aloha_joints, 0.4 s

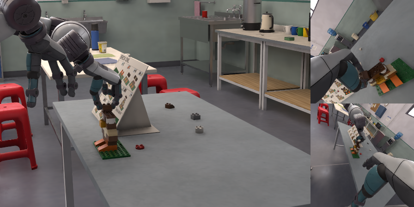R joints -16 58 61 123 -78 90 142, 386 -539 294, 1 0 -100, 66 75 0, 119, tips 21 -14 152, 30 130 154, 6 130 155. L joints 96 17 -92 113 37 -108 87, 612 -81 153, 0 27 -96, -100 -5 -1, 13, tips 22 -34 153, 24 -80 154, 8 -56 79. Torso joints 495. Base. Camera 298 -1832 554, 26 94 -22, 96 -27 -2
[1.674, 0.294, -1.598, 1.964, 0.653, -1.887, 1.525, 0.11, 0.022, -0.034, 0.153, 0.024, -0.080, 0.154, 0.008, -0.056, 0.079, -0.283, 1.012, 1.066, 2.139, -1.363, 1.570, 2.482, 1.00, 0.021, -0.014, 0.152, 0.030, 0.130, 0.154, 0.006, 0.130, 0.155, 0.495, 0.000, 0.000, 0.000]

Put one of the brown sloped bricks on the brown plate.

[1.723, 0.297, -1.653, 1.967, 0.695, -1.846, 1.566, 0.00, 0.024, -0.053, 0.148, 0.027, -0.061, 0.148, 0.008, -0.056, 0.079, -0.282, 1.013, 1.066, 2.139, -1.363, 1.569, 2.482, 1.00, 0.021, -0.014, 0.152, 0.030, 0.130, 0.154, 0.006, 0.130, 0.155, 0.495, 0.000, 0.000, 0.000]
